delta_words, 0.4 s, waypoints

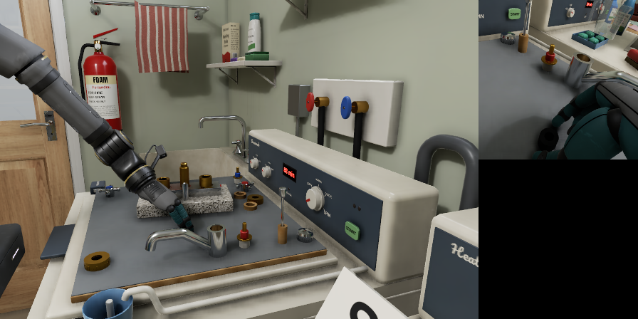R -116 308 653, 41 87 27, 55 0 -83, 21, tips 13 16 104, 13 63 106, 5 36 62. Base. Camera 335, 0 25 97, 100 0 0

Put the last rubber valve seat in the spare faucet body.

R right 0 ccw 1 close 10t500506500i500492500m500500499 B500500500
